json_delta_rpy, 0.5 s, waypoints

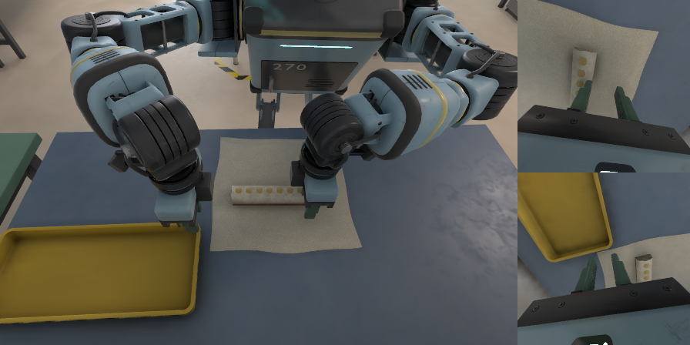R 607 -238 100, 0 1 -100, -100 -4 0, 28. L 545 -26 57, 1 -1 -100, 100 4 1, 42. Base. Camera 840 -121 557, -59 -1 -81, -3 100 1

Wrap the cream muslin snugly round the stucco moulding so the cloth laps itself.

{"right": {"position": {"x": 1.5, "y": 44.3, "z": -69.0}, "rotation": {"roll": 0.1, "pitch": -0.1, "yaw": 0.0}}, "left": {"position": {"x": 49.5, "y": 64.4, "z": -29.4}, "rotation": {"roll": 0.1, "pitch": 0.0, "yaw": 0.0}, "grip": 0.25}, "base": {"forward": -0.1, "left": 0.1, "turn_left": 0.0}}
